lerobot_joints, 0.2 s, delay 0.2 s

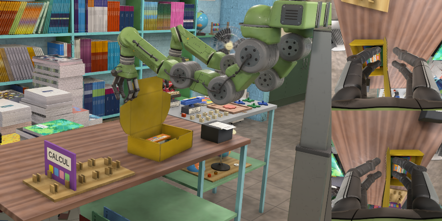R joints 0 32 59 26 128 143 -52, 657 -179 260, 12 7 -99, -99 5 -11, 25, tips 18 -21 147, 18 21 146, -18 20 146, -18 -21 147. L joints -4 38 49 30 127 144 -54, 671 144 258, 11 -7 -99, 99 -3 11, 25, tips 18 21 147, 18 -21 147, -18 -21 146, -18 21 147. Torso joints 719. Base. Camera -445 1568 675, 52 -82 -25, -84 -55 4
{"right_j1.pos": -0.2, "right_j2.pos": 32.1, "right_j3.pos": 59.3, "right_j4.pos": 25.8, "right_j5.pos": 128.0, "right_j6.pos": 142.9, "right_j7.pos": -51.8, "right_grip.pos": 20, "right_thumb_x.pos": 18.4, "right_thumb_y.pos": -20.8, "right_thumb_z.pos": 146.7, "right_index_x.pos": 18.4, "right_index_y.pos": 20.6, "right_index_z.pos": 146.2, "right_middle_x.pos": -18.4, "right_middle_y.pos": 20.3, "right_middle_z.pos": 146.2, "right_ring_x.pos": -18.4, "right_ring_y.pos": -21.0, "right_ring_z.pos": 146.5, "left_j1.pos": -3.6, "left_j2.pos": 38.4, "left_j3.pos": 48.9, "left_j4.pos": 30.1, "left_j5.pos": 127.3, "left_j6.pos": 143.7, "left_j7.pos": -53.7, "left_grip.pos": 20, "left_thumb_x.pos": 18.4, "left_thumb_y.pos": 20.5, "left_thumb_z.pos": 146.5, "left_index_x.pos": 18.4, "left_index_y.pos": -20.9, "left_index_z.pos": 146.7, "left_middle_x.pos": -18.4, "left_middle_y.pos": -20.6, "left_middle_z.pos": 146.4, "left_ring_x.pos": -18.4, "left_ring_y.pos": 21.1, "left_ring_z.pos": 146.8, "t1.pos": 719.3, "forward.pos": 0.0, "left.pos": 0.0, "turn_left.pos": 0.0}

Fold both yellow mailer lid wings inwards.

{"right_j1.pos": -0.1, "right_j2.pos": 40.1, "right_j3.pos": 50.6, "right_j4.pos": 19.0, "right_j5.pos": 130.1, "right_j6.pos": 140.3, "right_j7.pos": -50.7, "right_grip.pos": 14, "right_thumb_x.pos": 18.4, "right_thumb_y.pos": -15.9, "right_thumb_z.pos": 145.6, "right_index_x.pos": 18.4, "right_index_y.pos": 14.9, "right_index_z.pos": 145.1, "right_middle_x.pos": -18.4, "right_middle_y.pos": 15.1, "right_middle_z.pos": 145.1, "right_ring_x.pos": -18.4, "right_ring_y.pos": -15.2, "right_ring_z.pos": 145.4, "left_j1.pos": -3.8, "left_j2.pos": 46.8, "left_j3.pos": 38.0, "left_j4.pos": 25.5, "left_j5.pos": 129.7, "left_j6.pos": 140.7, "left_j7.pos": -51.3, "left_grip.pos": 13, "left_thumb_x.pos": 18.4, "left_thumb_y.pos": 15.9, "left_thumb_z.pos": 145.4, "left_index_x.pos": 18.4, "left_index_y.pos": -13.9, "left_index_z.pos": 145.4, "left_middle_x.pos": -18.4, "left_middle_y.pos": -13.8, "left_middle_z.pos": 145.2, "left_ring_x.pos": -18.4, "left_ring_y.pos": 14.1, "left_ring_z.pos": 145.5, "t1.pos": 718.8, "forward.pos": 0.0, "left.pos": 0.1, "turn_left.pos": 0.0}
